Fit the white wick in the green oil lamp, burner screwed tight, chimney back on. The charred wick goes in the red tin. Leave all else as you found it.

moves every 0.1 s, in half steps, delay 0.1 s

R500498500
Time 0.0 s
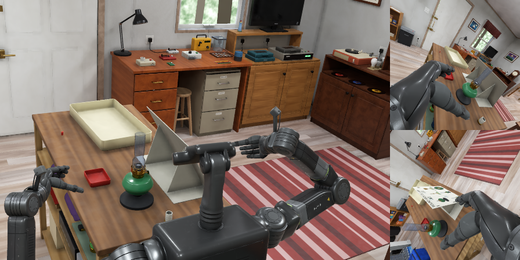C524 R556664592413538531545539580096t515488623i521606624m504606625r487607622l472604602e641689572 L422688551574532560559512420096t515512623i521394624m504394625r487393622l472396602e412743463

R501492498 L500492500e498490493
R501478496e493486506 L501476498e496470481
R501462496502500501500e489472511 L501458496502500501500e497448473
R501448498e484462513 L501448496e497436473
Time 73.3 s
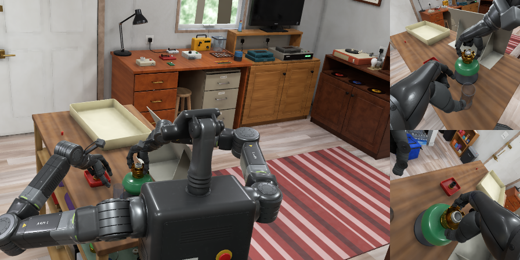C524 R467718628500600501419500559054t515513624i524582626m506582625r490541566l479540560e565668603 L444709590554584503506500400039t516490624i515417625m506457574r490460566l478461560e391706501

R501498498499510502500t500515498i499493499m500493498r500500498l500500498
R503498499497548501500t502529494i499487498m499486497r500500497
R503498499500578500500t503535491i499483498m499483496l501500497
R503498499500596500500t503531493i499485498m500485497r500500497
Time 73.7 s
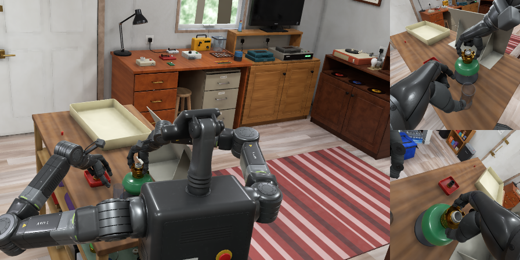C524 R467718628500600499430500571050t515515624i524580625m506581625r490541564l479540558e565667603 L444709590554584503506500400039t516490624i515417625m506457574r490460566l478461560e391706501

R503498499500598500500t502528494m500484497r500500497l501501498
R503498499500598500500t502523495i498487498m500487497l500500498
R503498499501598498500t501517497i498490499m500489498r500500497l500500498
R503498499501598498500t501513498i499493499m500492499l500500498
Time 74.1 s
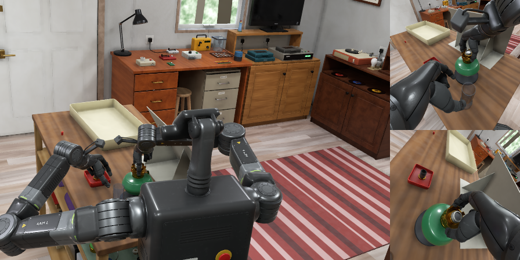C524 R467718628499600500491500600050t515515624i524580625m507581625r490540561l479540555e552663601 L444709590554584503506500400039t516490624i515417625m506457574r490460566l478461560e391706501

R503498497500594500500t500509499i499495499m500494499r500501497l500501498
R503498497500582500500t500508500i499496500m500495500r500501497l500501498
R503498497500566500500t500506500i499497500m500496500r500500498
R504498495500544500500t500502500i500499500m500499500r500499501l500499500
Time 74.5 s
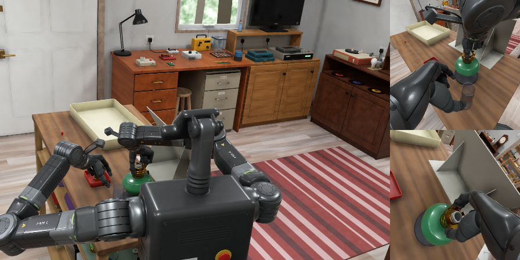C524 R467718628499600500551500586052t516514625i524581625m507582625r490541558l478541553e535664595 L444709590554584503506500400039t516490624i515417625m506457574r490460566l478461560e391706501

R504498495500528500500t500500499i501500500m500500499l500499501
Rt499499500i500501500m500501500
Rt499498500i500501500m500502500
R503498499500500500500t499498500i499502500m500502500
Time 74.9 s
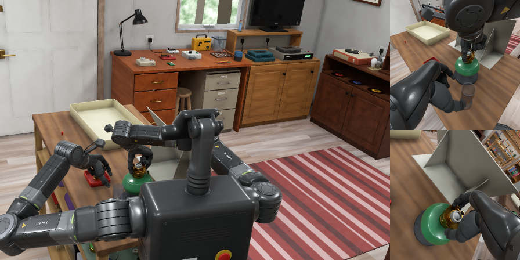C524 R467718628500600500565500576055t516513624i525583625m507583625r490540559l478540553e529666591 L444709590554584503506500400039t516490624i515417625m506457574r490460566l478461560e391706501

Rt500493500i499505500m500505500r500500501l501500501
Rt500494500i499505500r500500502l500500503
Ri500503500m499502500
R503498499500498500500t500499500r500500502l500500503
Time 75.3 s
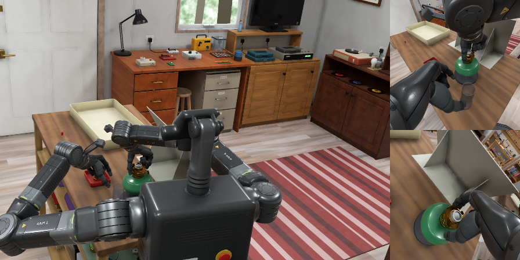C524 R467718628500600500565500576065t515507624i524587625m507588625r490540561l478540555e528666591 L444709590554584503506500400039t516490624i515417625m506457574r490460566l478461560e391706501

R503498499500494500500i500499500r500500502
R503498499500478500500r500500502
R503498499500456500500r500500502l500500502
R504496500500434500500r500500502
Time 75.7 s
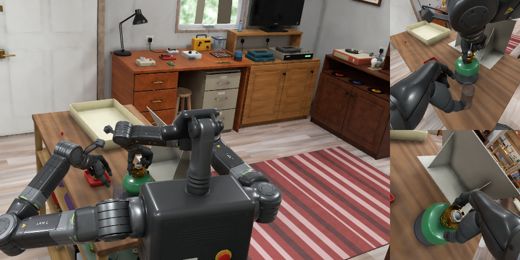C524 R467718628500600500557500582065t515507624i524587625m506587625r490540563l478540557e530665592 L444709590554584503506500400039t516490624i515417625m506457574r490460566l478461560e391706501

R504496500500416500500r500500502
R504496500499408502500r500500502l501500501
R503498497499406502500l501499501
R503498497499406502500
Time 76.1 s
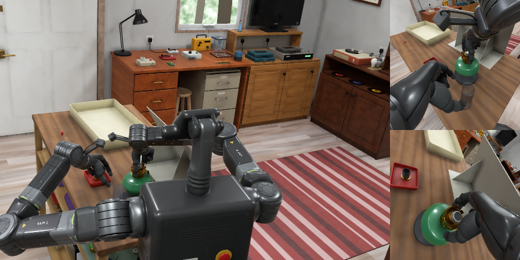C524 R467718628500600500502500600065t515507624i524587625m506587625r490540565l478540559e544662598 L444709590554584503506500400039t516490624i515417625m506457574r490460566l478461560e391706501

R502498496501406503500
R503498499499408502500t500505500i500495500m500495500
R503498499499406502500
R502496501499420502500i500495500m500495500
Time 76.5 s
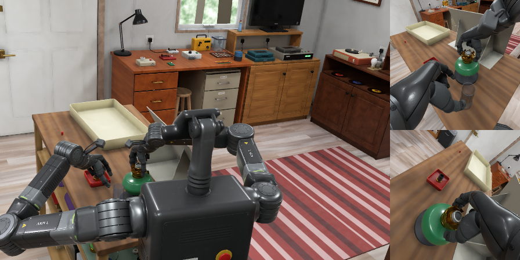C524 R467718628501600500440501580061t515509624i524584625m506585625r490540566l479539560e560664602 L444709590554584503506500400039t516490624i515417625m506457574r490460566l478461560e391706501

R502496501501446503500t500504500i500495500m500499500
R503498499499474502500t500504500
R503498497499496502500t500503500i500499500m500498500
R503498497500526500500t500516498i499492499m500492498r500501498l500500498
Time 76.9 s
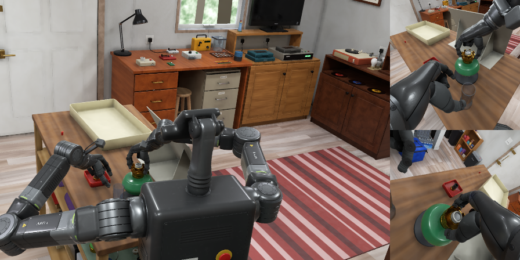C524 R467718628500600500417500555054t515512624i524581625m506583625r490540566l479539560e566667603 L444709590554584503506500400039t516490624i515417625m506457574r490460566l478461560e391706501

R503498499500564500500t502529494i499486498m500485496r500500497
R501498498500590500500t503534491i498481497m500483495l501500497
R501498498500596500500t503529493i498483497m500484496r500500497l501501497
R503498499500598500500t502527494m500484497r500500497
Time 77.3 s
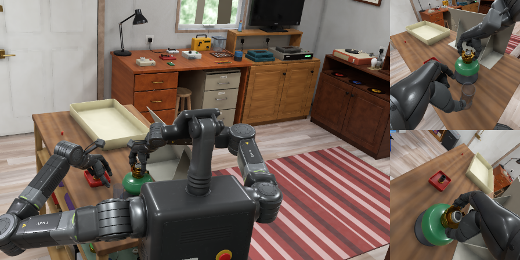C524 R467718628500600500450500587050t515516624i524580625m506581625r490540563l479539557e561664603 L444709590554584503506500400039t516490624i515417625m506457574r490460566l478461560e391706501

R503498499500598500500t502523496i499486499m500486498r500500497l501500498
R503498499501598498500t501518497i499489499m500489498r500500497l500500498
R503498499501598498500t501513498i499492499m500492498l500500498
R503498497500590500500t501509499i499494499m500494499r500501497l500500498
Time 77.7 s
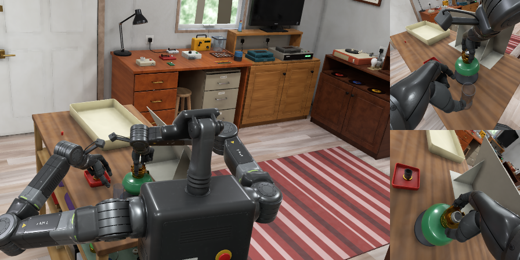C524 R467718628500600500516500599050t515515624i524580626m507581625r490540560l479540554e545662599 L444709590554584503506500400039t516490624i515417625m506457574r490460566l478461560e391706501

R503498497500576500500t501507499i499495499m500495499l500501498
R504498495500556500500t500504500i500497500m500497500r500500499l500500499
R503498495500536500500t499501500i500499500m500499500r500499501l500500501
R502498496500516500500t499500500i500501500m500501500
